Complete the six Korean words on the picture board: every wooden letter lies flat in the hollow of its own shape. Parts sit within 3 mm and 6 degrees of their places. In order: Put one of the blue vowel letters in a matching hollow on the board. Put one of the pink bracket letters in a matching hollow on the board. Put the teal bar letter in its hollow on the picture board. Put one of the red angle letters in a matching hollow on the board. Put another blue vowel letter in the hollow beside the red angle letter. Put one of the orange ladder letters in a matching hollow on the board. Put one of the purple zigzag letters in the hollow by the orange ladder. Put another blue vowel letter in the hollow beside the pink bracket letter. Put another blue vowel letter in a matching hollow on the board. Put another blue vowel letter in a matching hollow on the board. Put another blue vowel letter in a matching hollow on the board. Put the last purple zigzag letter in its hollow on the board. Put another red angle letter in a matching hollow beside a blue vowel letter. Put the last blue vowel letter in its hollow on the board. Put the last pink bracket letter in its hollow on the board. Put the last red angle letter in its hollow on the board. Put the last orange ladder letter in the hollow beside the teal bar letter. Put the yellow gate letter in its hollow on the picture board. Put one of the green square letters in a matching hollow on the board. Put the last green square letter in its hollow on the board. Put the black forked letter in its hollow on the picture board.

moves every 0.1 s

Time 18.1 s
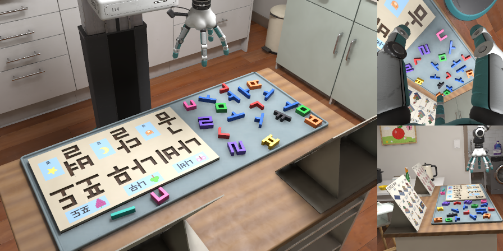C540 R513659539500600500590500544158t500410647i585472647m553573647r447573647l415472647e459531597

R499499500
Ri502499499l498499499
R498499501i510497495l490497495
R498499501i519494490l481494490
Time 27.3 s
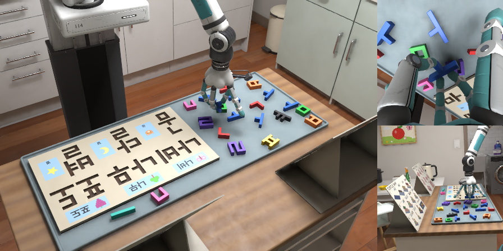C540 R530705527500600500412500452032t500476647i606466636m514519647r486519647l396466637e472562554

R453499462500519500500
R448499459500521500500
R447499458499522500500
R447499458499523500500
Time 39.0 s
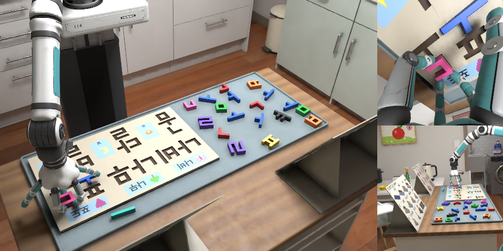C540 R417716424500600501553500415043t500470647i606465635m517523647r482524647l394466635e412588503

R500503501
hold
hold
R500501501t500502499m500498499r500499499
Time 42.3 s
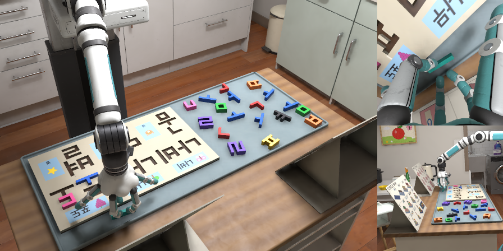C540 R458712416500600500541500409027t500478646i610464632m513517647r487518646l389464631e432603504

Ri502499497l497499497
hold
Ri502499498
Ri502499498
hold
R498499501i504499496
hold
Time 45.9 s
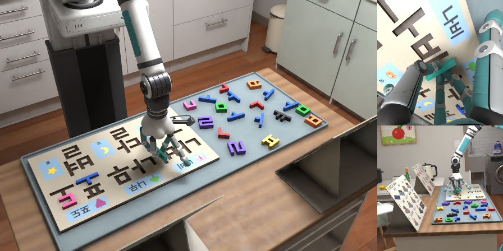C540 R480710469500600500421500439009t500487647i604466637m507510647r493510647l393465635e448567523

R502508509500506499500
R499506503
R499503501
R499501500
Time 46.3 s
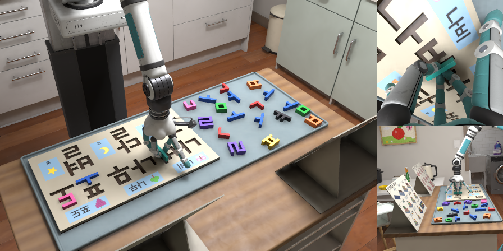C540 R482714472500600500416500446009t500487647i604466637m507510647r493510647l396466637e449569523

hold
hold
hold
R498499500500501499500
R498499499501502499500
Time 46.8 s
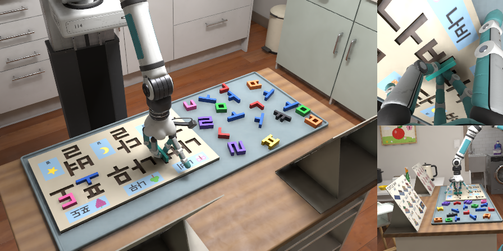C540 R482714472501600500416500446009t500487647i604466637m507510647r493510647l396466637e449569523

R498500500500502499500
R499501500
R499503501
R499504500
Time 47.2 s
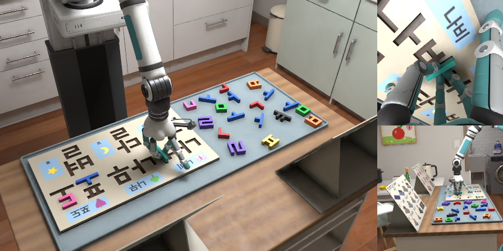C540 R482715472501600500415501448009t500487647i604466637m507510647r493510647l396466637e449569522

R499504500
R499503500
hold
hold
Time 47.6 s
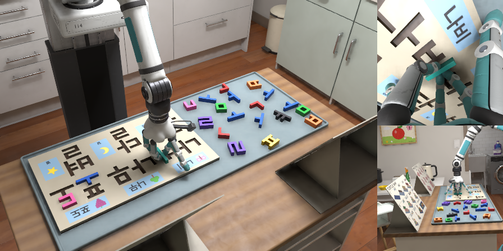C540 R482717472502600500415501448009t500487647i604466637m507510647r493510647l396466637e449571522

Rt500502499i502499498m500499500r500499500l498499498
R499501501t500499500i501500500m499500500r500499500l499500500
Rm500501500r500501500
Rt500499500m501501500r499501500
Rt500499500i500499500r499502500l500499500
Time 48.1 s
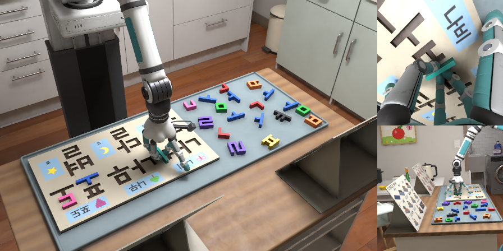C540 R482717472501600500415501448011t500486647i604467637m507510647r492511646l396466637e449571522

Ri498500501m502502500
R498497501t500495499i500500501m504506500r496505500
R498493501t500493499i505499496m507509500r493509500l496499497
R499487501i507498494m505507500r495506500l494499495
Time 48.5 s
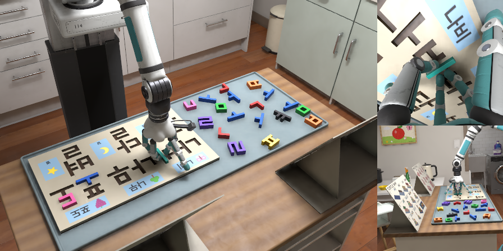C540 R481716472501600500415501448021t500481647i606466636m510515646r489515646l395465636e449570522

R502484502500499500500m503503501r498503501
R508483505500495500500
R515485509500491500500i506498494m500499500r501499500l496499497
R527491515500486500500t500501500
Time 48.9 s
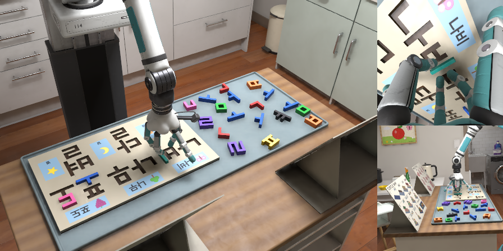C540 R485709474501600500419501442028t500478646i608465634m513518647r487518647l391465633e449565526

R539495521500480500500i506498494l496499496
R549498526500475500500i504499496
R555499529500472500500
R557502531500471501500i504498496
